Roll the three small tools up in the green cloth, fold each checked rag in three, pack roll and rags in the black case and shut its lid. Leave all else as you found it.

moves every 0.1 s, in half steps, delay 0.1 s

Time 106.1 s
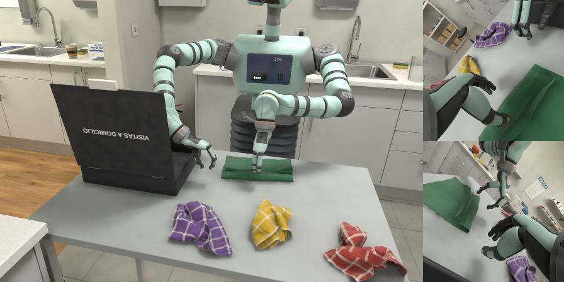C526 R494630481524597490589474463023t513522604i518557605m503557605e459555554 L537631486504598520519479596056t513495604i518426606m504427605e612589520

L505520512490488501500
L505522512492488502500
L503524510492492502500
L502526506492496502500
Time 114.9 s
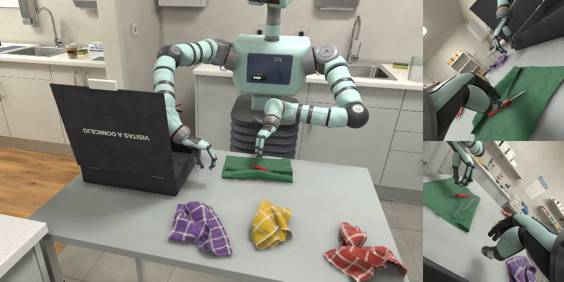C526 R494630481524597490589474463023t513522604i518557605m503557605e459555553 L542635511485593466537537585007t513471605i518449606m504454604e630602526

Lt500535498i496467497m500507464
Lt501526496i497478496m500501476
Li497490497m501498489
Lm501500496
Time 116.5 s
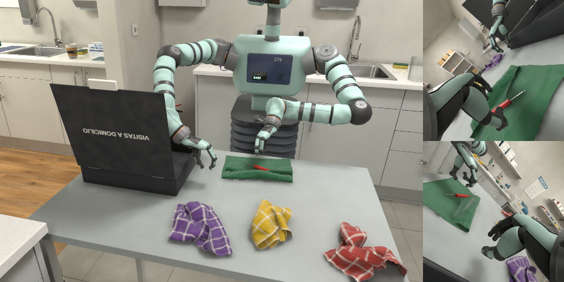C526 R494630481524597490589474463023t513522604i518557605m503557605e459555553 L542635509488596474545528585020t514483591i514438592m505463563e632596524

L500496494510506497500t500494499i500505499
L500498494510508497500t500499500i500502499
L500498494508508494500t500496498i501509496m500500498
L500498494508506494500t501500500i500503500m499500500
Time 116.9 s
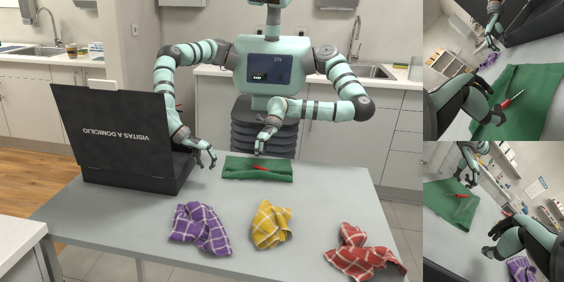C526 R494630481524597490589474463023t513522604i518557605m503557605e459555553 L542635507490598482550520584013t514479590i514444590m505463562e632592522

L500500494510506495500t501498500m500500501e499478490
L500502492510506495500t501494499i501504500m500500499
L500504492508506494500t500499500i500499501m500500501
L500504492508506494500m500500501
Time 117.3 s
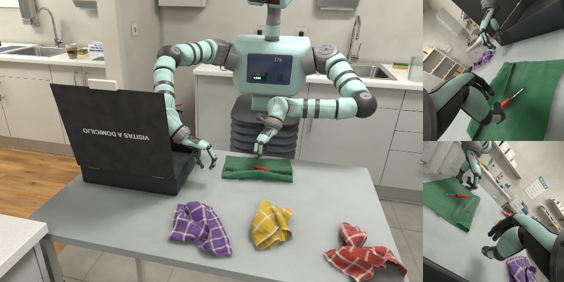C526 R494630481524597490589474463023t513522604i518557605m503557605e459555553 L542636505494599490555512583007t515475590i515447591m505463562e632588520

L500506494510506493500m500500501
L500506492508506492500
L498504494506504496500
L500504496506504496500
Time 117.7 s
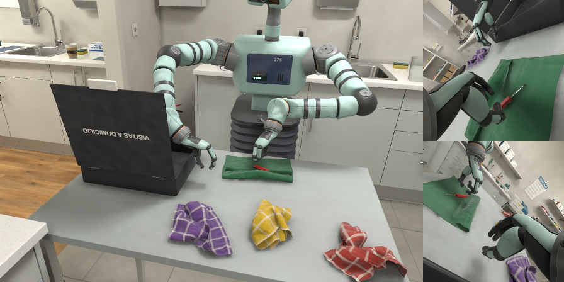C526 R494630481524597490589474463023t513522604i518557605m503557605e459555554 L542638504498600497558504581011t515477590i515444592m505463563e631586519

L500502496506502496500
L502500498504502498500
hold
hold
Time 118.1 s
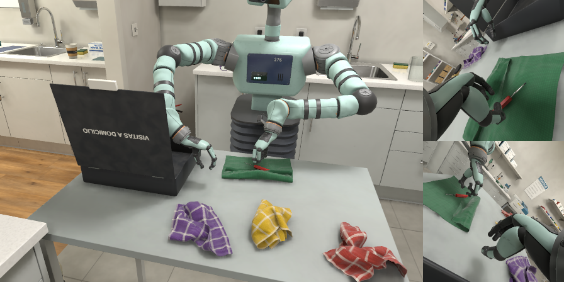C526 R494630481524597490589474463023t513522604i518557605m503557605e459555554 L542639503500600500560500580011t515477590i515444592m505463563e631586519

hold
L500500502
L500502504
L500504506
L500508506
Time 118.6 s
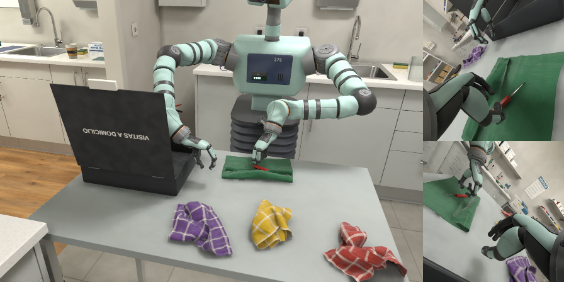C526 R494630481524597490589474463023t513522604i518557605m503557605e459555554 L542640503500600500560500580011t515477590i515444592m505463563e630586519

L500510506
L500512508
L500514506
L502514504
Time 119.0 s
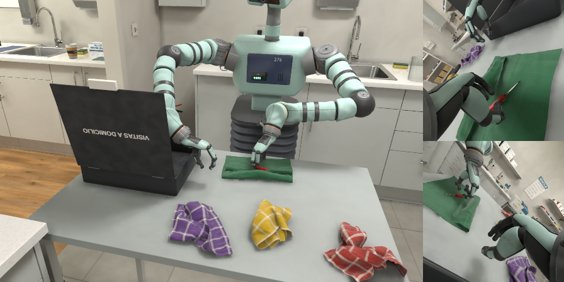C526 R494630481524597490589474463023t513522604i518557605m503557605e459555554 L541643504500600500560500580011t515477590i515444592m505463563e630589520

L502512504
L502508502
L502506502
L500504502
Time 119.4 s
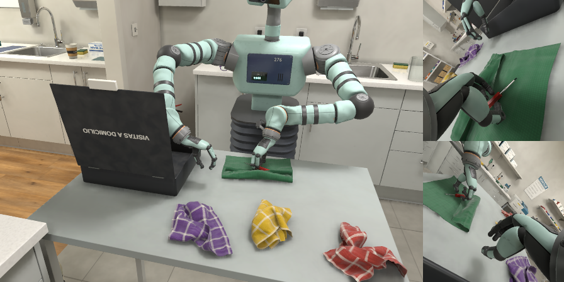C526 R494630481524597490589474463023t513522604i518557605m503557605e459555554 L541646505500600500560500580011t515477590i515444592m505463563e630591521

hold
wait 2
L502496500t500495500i500505500
L500496498
Li500505500
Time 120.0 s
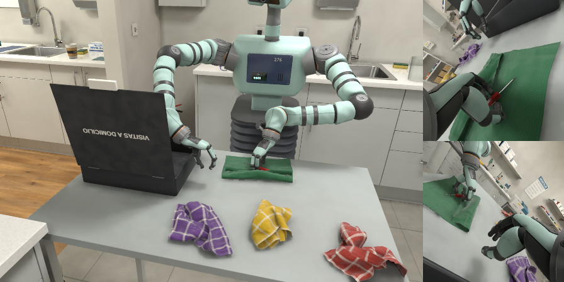C526 R494630481524597490589474463023t513522604i518557605m503557605e459555554 L541646504500600500560500580008t515475590i515447592m505463563e629591521

Li501505500
Li501505500
Lt500502500i500501499
L502498502t500499499i500502498m500500498
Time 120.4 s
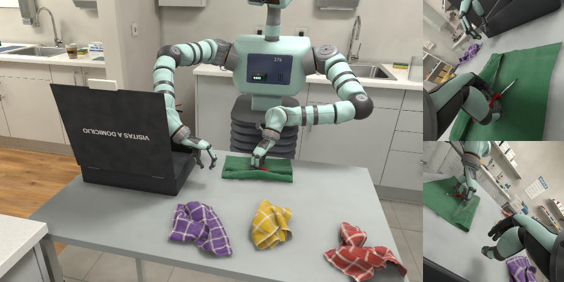C526 R494630481524597490589474463023t513522604i518557605m503557605e459555553 L541646504500600500560500580003t514473591i515451592m505463563e629591521

Li500502498m500500497
Lt501496499i501504499
Lt501496499m500500497
hold
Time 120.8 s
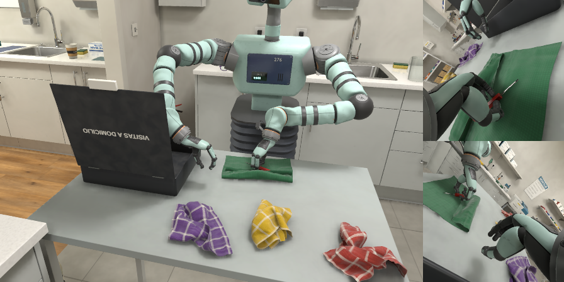C526 R494630481524597490589474463023t513522604i518557605m503557605e459555553 L541646504500600500560500580003t515473590i516452591m505463559e629591521

Lm500500497
hold
L502492502m500500497
L502486504
L502482504
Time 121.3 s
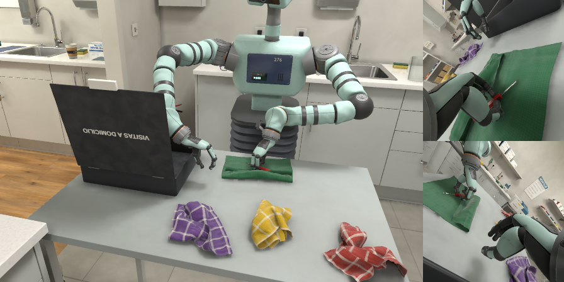C526 R494630481524597490589474463023t513522604i518557605m503557605e459555553 L541646504500600500560500580003t515473590i516452592m505463556e630590521

L502482504t500495498i500504498m500499499
L502482504
L502482504e496484496
L500484502
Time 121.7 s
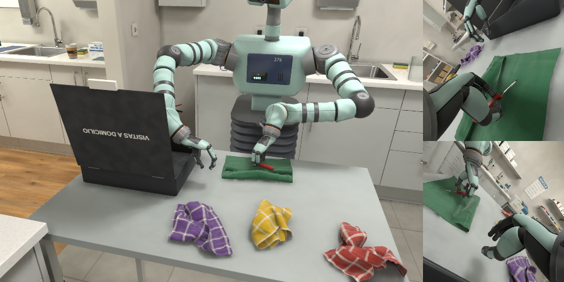C526 R494630481524597490589474463023t513522604i518557605m503557605e459555553 L541642505500600500560500580003t515473590i515452592m505462554e630588520

L500484502
L502484504
L502482504
L502488502
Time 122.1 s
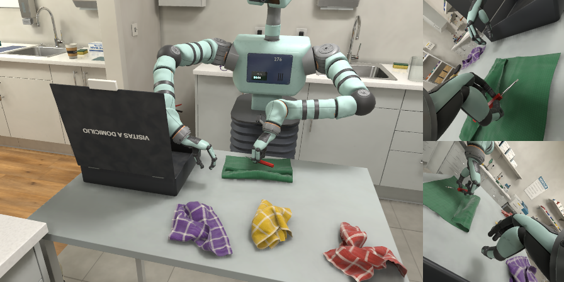C526 R494630481524597490589474463023t513522604i518557605m503557605e459555553 L541639505500600500560500580003t515473590i515452592m505462554e630586519

hold
hold
R506496506500504500500t500502500i500498500m500498500 L506494500
R510494509500508500500t500503500i500497500m500499500 L508492500
